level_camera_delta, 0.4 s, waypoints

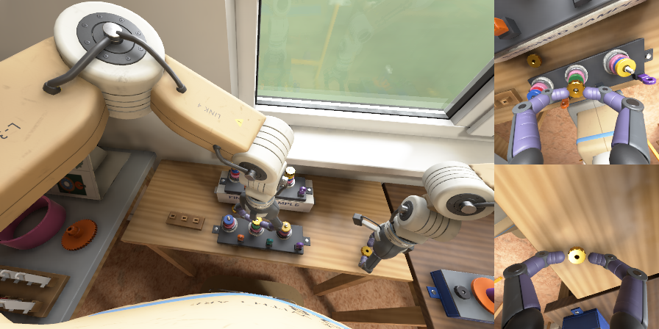R 327 580 143, 0 100 -1, 61 0 79, 33, tips 0 -25 130, 0 24 130. L 25 518 202, -1 100 0, 91 1 -42, 18, tips 0 17 129, 0 -18 131. Base. Camera 584, 0 79 61, 100 0 0

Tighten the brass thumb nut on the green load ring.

R500500500500500500501t500499500i500500500 L504500504500533499486t500485490i500529480 B500500500
